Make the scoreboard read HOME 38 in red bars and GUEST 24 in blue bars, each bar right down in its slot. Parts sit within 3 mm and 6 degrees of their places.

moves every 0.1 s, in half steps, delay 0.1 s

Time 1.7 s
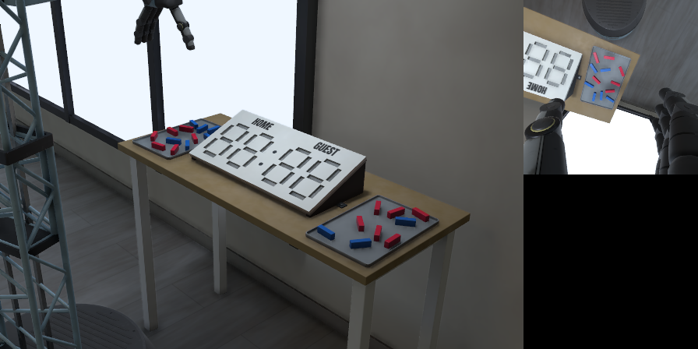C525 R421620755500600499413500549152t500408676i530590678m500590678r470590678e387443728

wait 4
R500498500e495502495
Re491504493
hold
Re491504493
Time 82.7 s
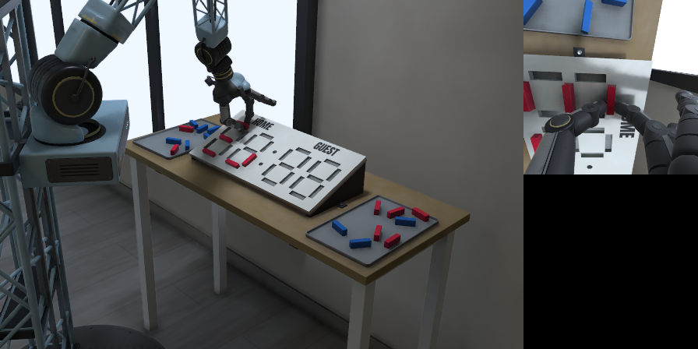C525 R482679728528592528567460563010t500482676i530611667m500515678r470613667e457518646

hold
Rm500497499r500503498
R500500500t500501500m500499500r500501499
Rt500499500m500501500r500501500
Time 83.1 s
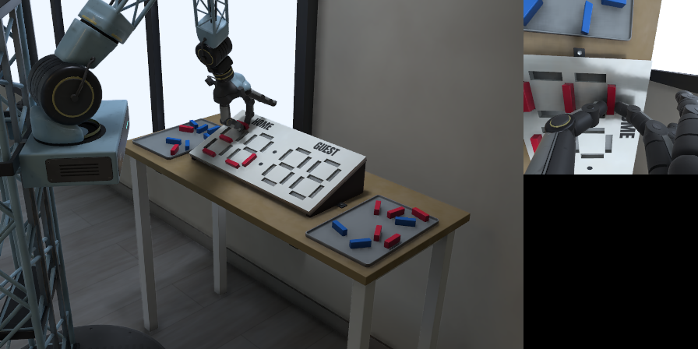C525 R482679728528592528567460563011t500482676i530611667m500516678r470614666e457518646

Rr500499501
Rt500498500
R500498500t500498500m500501500
R499496499t500496500m500503499
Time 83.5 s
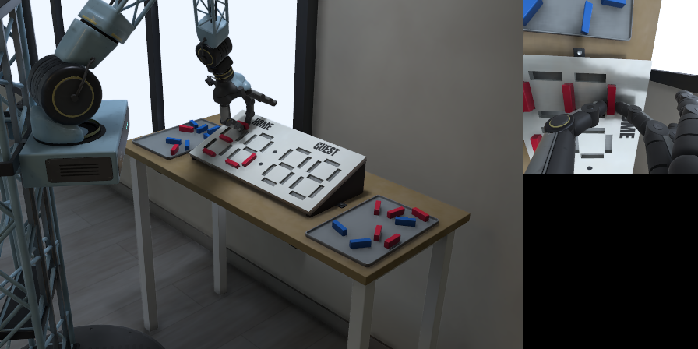C525 R482679728528592528567460563013t500481676i530611667m500517679r470613667e456518646

R497494500t500492500i500504497m500507499r500504497
R492488500t500490500i500509494m500510500r500507494
R484484504t500493500i500510492m500508500r500508494
R468482519499498501500i500508493
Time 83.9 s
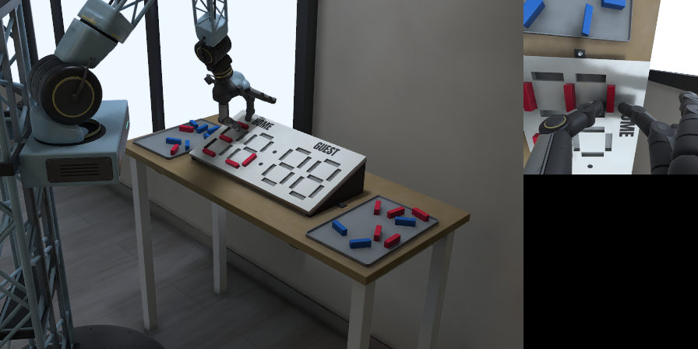C525 R481676728529592528567460563030t500472676i530620661m500526678r470617664e455516645

R451486533496496501500i500504496r500505496
R435494552492492503500i500503497r500505495
R427500563486486506500i500506495
R423504573483480509500
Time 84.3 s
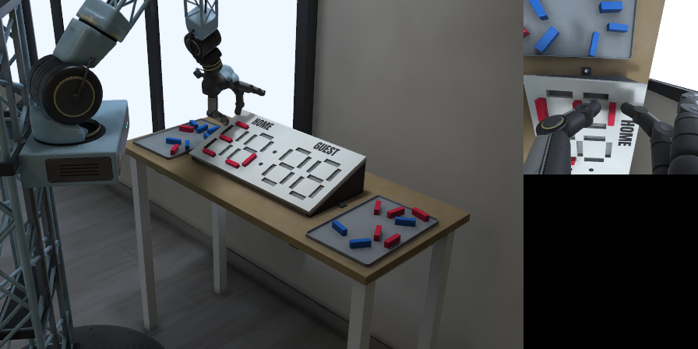C525 R468675737525594525564465568033t500471676i530618662m500527678r470623658e453518650

R424508574482478510500
R424512574483478511500i500503497
R424516574483480511500
R426518573485478510500i500501499
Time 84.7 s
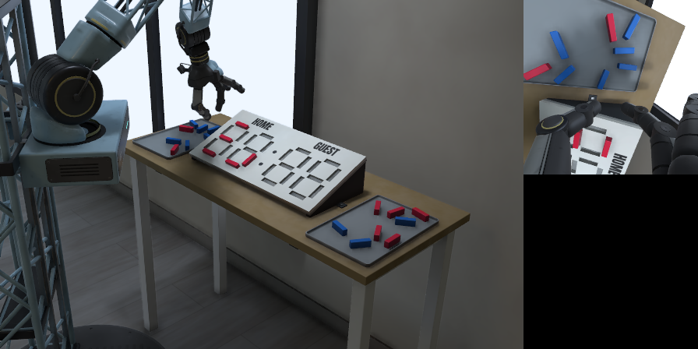C525 R453677752515598515555479581033t500471676i530622659m500527678r470624657e460529659

R426522573486478511500i500504497
R427530571486478511500e509576568
R431536570487480513500i500502498e503580571
R440542561489482511500
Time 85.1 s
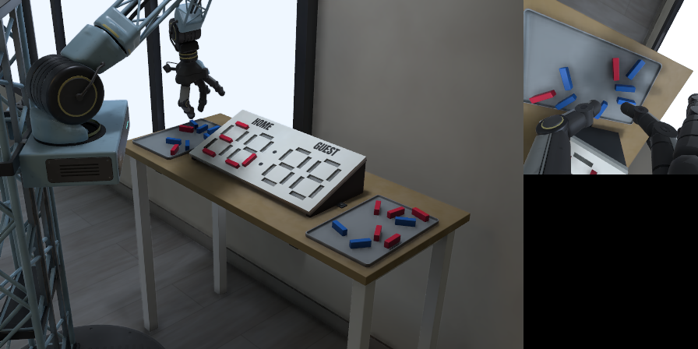C525 R437683767505600506542492590033t500471676i530625657m500527678r470624657e462545673

R452544549492486509500
R471542530
R482534516
R493522504503498500500
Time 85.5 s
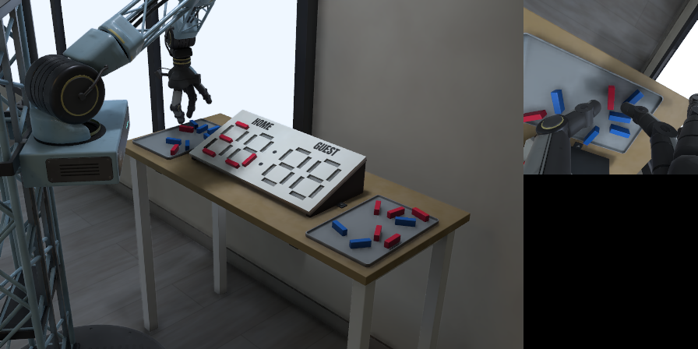C525 R430691774501600502537498593033t500471676i530625657m500527678r470624657e462557682

R499512501
hold
hold
R501500499
hold
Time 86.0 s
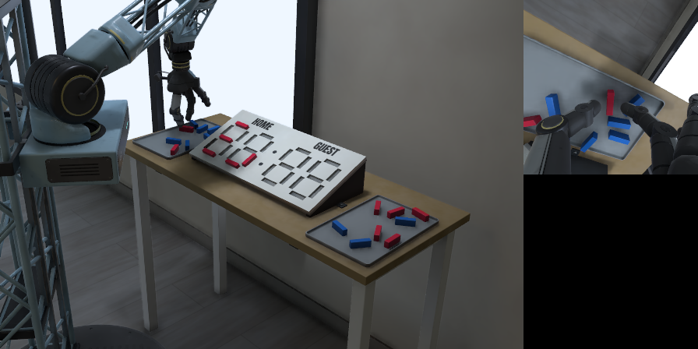C525 R430693774501600503536497593033t500471676i530625657m500527678r470624657e462558683

hold
hold
R500512500500502500500t500503500m500497500
R500524500t500505500m500495500
R499528499
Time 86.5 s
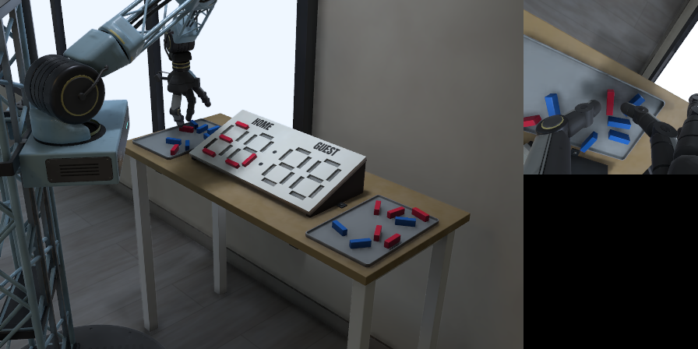C525 R430695774501600503537497593031t500472676i530625657m500526678r470624657e462559684

R500522500t500505500m500495500
R500510500500500500500t500505500m500495500
R500504500t500505500m500495500
Rt500505500m500495500
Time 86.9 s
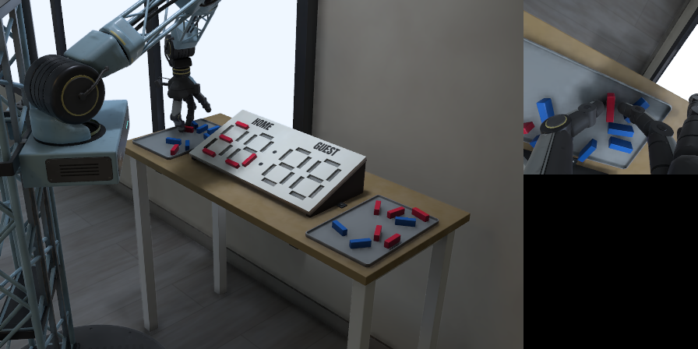C525 R430699774501600502537497593019t500478676i530625657m500520678r470624657e462561684

Rt500505500m500495500
Rt500505500m500495500
R501498499t500502500m500499500
R501488499t500502499i500498502m500496498r500498502e496488496
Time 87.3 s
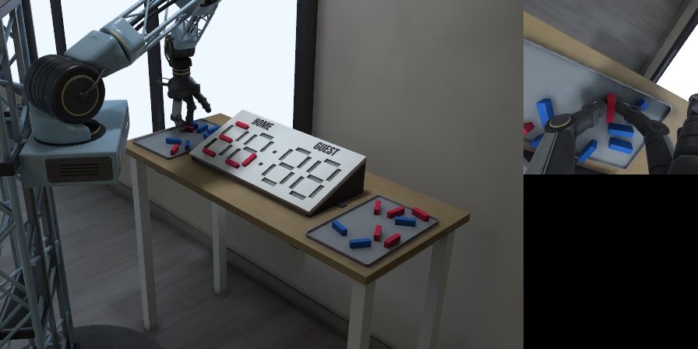C525 R430699774501600502537497593011t500482676i530625657m500516678r470624657e462561684

R501474499i500494505r500496504
R501452496t500503499i500493506m500494498r500494505
R508434489501502499500i500494505r500492506
R521416479503506497500i500494505r500492506
